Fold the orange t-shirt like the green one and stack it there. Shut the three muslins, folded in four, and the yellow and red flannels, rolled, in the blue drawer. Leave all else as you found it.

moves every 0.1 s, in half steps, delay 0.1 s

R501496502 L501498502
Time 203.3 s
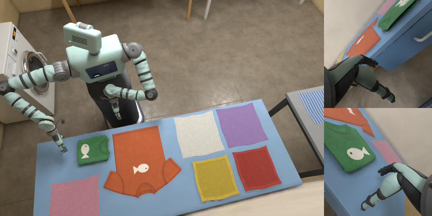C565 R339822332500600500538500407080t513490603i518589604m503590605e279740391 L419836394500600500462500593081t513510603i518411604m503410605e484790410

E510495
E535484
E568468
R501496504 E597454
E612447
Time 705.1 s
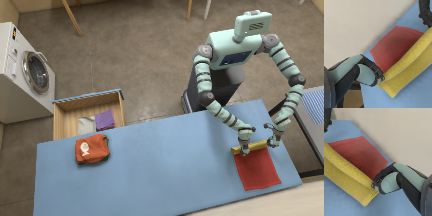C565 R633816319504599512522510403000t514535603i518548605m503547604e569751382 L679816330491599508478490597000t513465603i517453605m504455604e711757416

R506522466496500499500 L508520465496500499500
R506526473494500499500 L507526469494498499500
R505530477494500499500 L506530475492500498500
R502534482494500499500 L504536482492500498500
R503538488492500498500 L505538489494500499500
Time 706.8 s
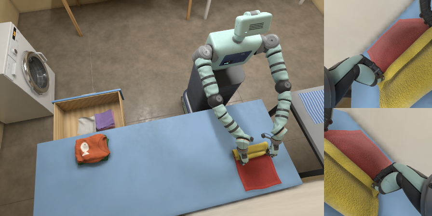C565 R635830309505600505522504403000t514536603i518548605m503547604e584764386 L681830320493600502478497597000t513465603i517453605m504455604e696766413

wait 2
R499496506497502497500t500508496i500493497m500499499 L498496501498500500500t501490496i500508497m500499500
R499496504495502497500t499494501i500504500m500509501 L498496500494500499500t500505500i501496500m500490502
R496494501488502497500t499479502i500516501m500517501 L500496500488500497500t499520502i501483501m500483502
R498494500482500496500t499475502i500519501 L502496500484500496500t499524501i500480500m500480501
R501496496479500495500t499479501i500516500m500514500e488494497 L500496498479500495500t500521501i500482500m500485500
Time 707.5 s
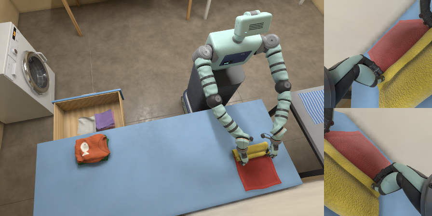C565 R635830308507600499521497402019t513526604i518557606m503558605e580763385 L681830319494600496478503598018t513474604i518444606m504443605e698767414

R501498494477500495500t499489500 L501496494474500496500t500511500i500491499e514502503
R502496490475500494500t500496500i500502500 L502498490474500496500t500504500i500497500
R501498488473500494500t500499500 L505498487473500494500
R502498484473500494500 L504498484473500494500
R502496482473500494500 L502496482475500494500
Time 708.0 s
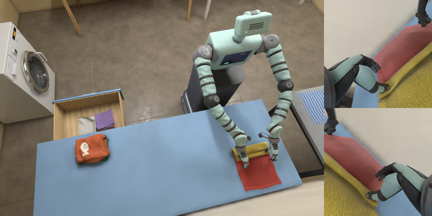C565 R636830303513596475521473406045t513510605i518568606m503568605e578765385 L682830314499596472479527594046t513490605i518432606m504432605e701769415

R505496481475500494500 L505496481475500494500
R505496479477500495500 L507496479477500495500
R505496479481500495500 L505494477481500495500
R505494481484500496500 L505492479484500496500
R502488484488500499500t500501500 L506488485488500497500
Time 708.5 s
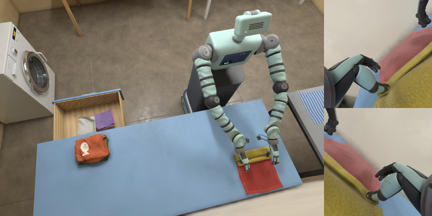C565 R638829296518588457519454413045t513510605i518568606m503568605e584772388 L684829307503588453481546587045t513490605i518432606m504432605e693774415

R501482488 L504482491
R501484496496500499500 L502484499496498499500
R499490504
L501494506
hold
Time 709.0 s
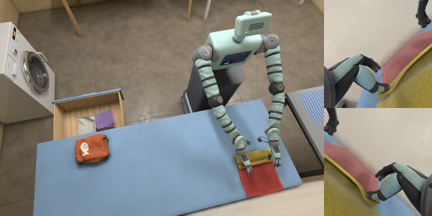C565 R639827293518586453519450416044t513511605i518568606m503568605e586772389 L685827304504586450481550584045t513490605i518432606m504432605e690774414

hold
R507478516509500498500t500498500i500501500m500501500 L489478512507502504500t500501500i500499500m500499500
R512462529517498498500t500497500i500503500m500502500 L481460520515504508500t500502500i500498500m500498500
R507458539523496499500 L479458530520504511500
R500464545527496500500m500502500e464444479 L481466537524504512500t500502500i500498500m500498500e546456498
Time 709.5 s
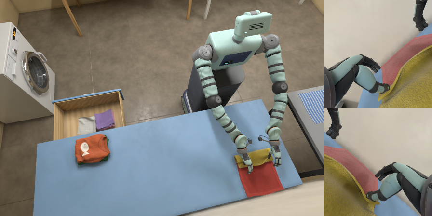C565 R640822297519590460519457412047t513509605i518569606m503569605e579765385 L682822306500590456480543588047t513491605i518431606m504431605e699769414

R493472548528498502500t500498500i500502500m500502500 L486472544526502510500t500502500i500498500m500498500
R488480551528500504500t500498500i500502500m500503500 L488478551527502508500t500503500i500498500m500497500
R488484553527500506500t500498500 L488484553527502506500m500498500
R488488553527500508500t500498500i500502500 L488488553526500504500t500502500i500498500m500498500
R488494553525500506500 L489494555526500504500
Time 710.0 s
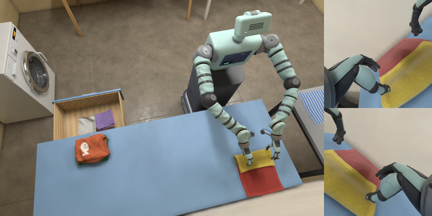C565 R639817310516597484521480404053t513507605i518572606m503572605e569752382 L678817319492597478479520596053t513494605i518428606m504428605e710760416

R488498553523500505500 L489500555523500505500t500501500
R488506553521500505500t500499500e488484499 L488506553521500505500
R489508549518500504500 L489508547518500504500
R493504531 L495504530510500502500
R497500512504500501500
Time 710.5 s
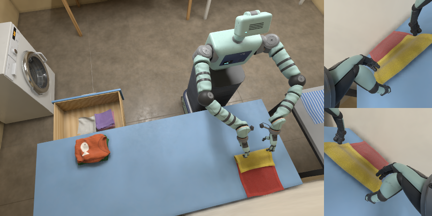C565 R636819323512599501521499402055t513506605i518573606m503573605e565748382 L675819332489599496479501598055t513494605i518427606m504427605e715758418

L499498504502500500500
hold
hold
hold
R499496504
L500498500
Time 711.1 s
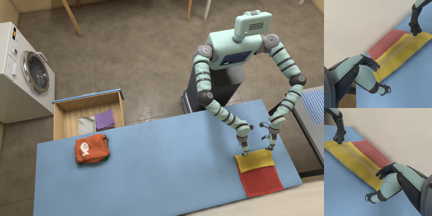C565 R636819324512599503521500402055t513505605i518573606m503573605e565748382 L675819333488599497479500598055t513494605i518427606m504427605e715758418

L498498500
hold
L500496502
hold
hold
R501498494t500499500m500501501 L501496496t500501500m500499500
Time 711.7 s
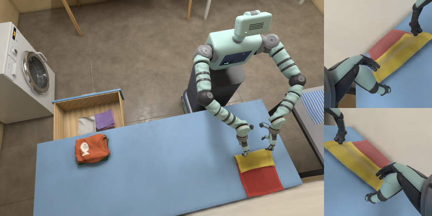C565 R636819324512599503521500402055t513505605i518573606m503573605e565748382 L675819332488599497479500598055t513494605i518427606m504427605e715758418

R501498486 L503498486i500499500
R503502478498498500500m500501500 L505502479498498500500
R505506470 L504506472496498499500
R507510471496500499500 L504512472496500499500
R506516475494500499500i500501500 L505516477496500499500i500499500
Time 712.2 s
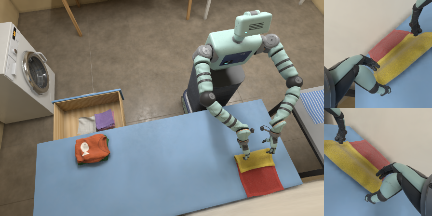C565 R637821317512599502522499402056t513505605i518573606m503574605e570752382 L676821326489599496478502598056t513495605i518426606m504426605e709760416

R502524482494500499500 L504522484494500499500i500500499
R502530490492500498500 L502528490492500498500i500499500
R500532498t500504500i500498500m501498500 L501532496494500499500t500496500i500502500m500502500e476518497
R500530502496500499500t500501500i500500499m501500500 L500532500496500499500t500499500i500501500m500501500
R499526504t500503500m500499500 L499524504i500501500
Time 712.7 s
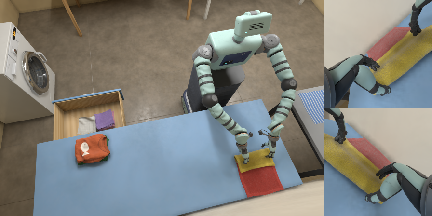C565 R638830313513599497522494403054t513507605i518573606m504573605e574759383 L677830322489599492478506597054t513493605i518427605m504427605e704765415

R499518504t500501500i500499500m500498500 L501516504t500499500i500502500m500502500
R500506502t500502500i500498500m500499500 L500508502498500500500t500497500m500501500
R500498502498500500500t500507500i500494500m500497500 L500500502t500493500i500505500m500502500
R500496500t500499500i500499500m500499500 L500496500t500497500i500503500m500503500
Rt500504500i500497500m500498500 L500494500t500497500i500503500m500502500
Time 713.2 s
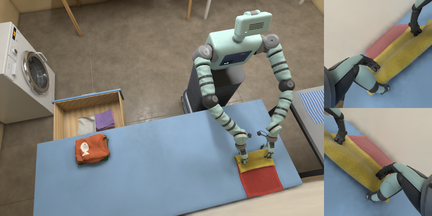C565 R638832313514599496522493403047t513510605i518570605m504571605e576762384 L677833321490599491478507597047t513489605i518430605m504429605e702767415

R500496500t500501500i500497500m500498500 L500494500i500502500m500502500
R500494500t500501500i500498500m500499500 Lt500497500i500505500m500505500
Rt500505499i500496500m500498500 L500494500t500497500
R498494501t500510499i500493500m500496500 Lt500496500i500505500m500505500
R498494500t501511499i500492500 L500494502t500499500i500501500m500502500
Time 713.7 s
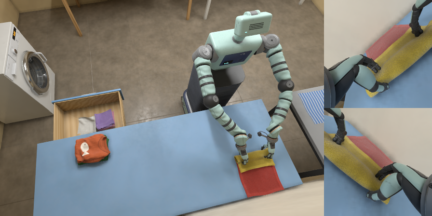C565 R638832312514599496522493403040t513515604i518566605m504568605e576762384 L677832320490599491478507597039t513486605i518435605m504435605e701767414

R500494500t501510498i500493499m500495499 L500492500t500496500i500503500
R500494502t500508499i499493499m500494499 Lt500492498i500506499m500503499
R500494502t500507499i500494499m500494500 L501494502t501489498i500508499m500504499
R500492500m500496500 L502494500t501490498i500507499m500505499
Rt500505499i500495499m500496500 L500492500t500492499i500505499m500504500
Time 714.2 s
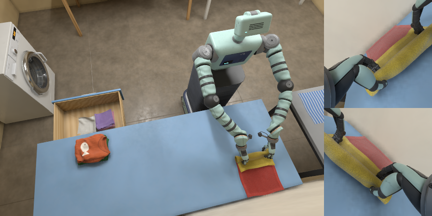C565 R638831311514599496522493403020t514526603i518557604m504560605e578762384 L677831319490599491478507597024t514477603i518442605m504439604e700767414

R500494502t500505499i500495499m500496499 L500492502i500504499m500503500
R500494500502500500500 L500494502t500495499i500504499m500503500
R500492500t500505499i500496500m500497500 L502494500502500500500i500504500m500503500
R500492502 L502494500t500496499i500504500m500503500
Rt500505499i499496499m500498500 L499494504m500503500
